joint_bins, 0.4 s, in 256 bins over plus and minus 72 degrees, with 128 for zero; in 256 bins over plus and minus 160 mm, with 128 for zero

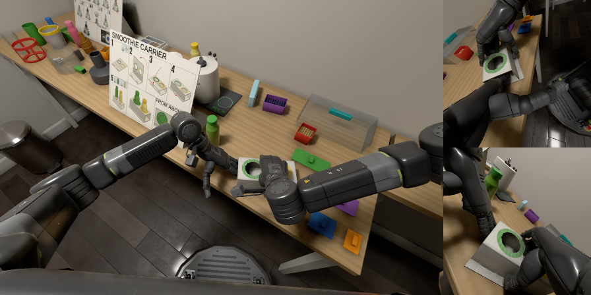R joints 77 34 -122 128 5 -88 117, 377 -106 36, 23 0 -97, 97 -2 23, 59, tips 15 2 122, 16 109 123, 6 44 71, -9 41 63, -21 39 57. L joints 44 27 -60 95 72 -78 -25, 366 48 8, -24 15 -96, -12 98 19, 96, tips 112 -17 71, 26 -143 98, 8 -158 96, -15 -148 93, -23 -33 62. Torso joints 307. Base. Camera 77 5 607, 57 4 -82, 6 -100 0

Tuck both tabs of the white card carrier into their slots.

130 127 126 128 129 128 130 106 129 134 125 128 128 128 128 128 128 128 128 128 128 128 128 128 128 128 128 128 128 128 255 128 128 128 128 128 128 128 128 128 128 128 128 128 128 128 127 128 128 128
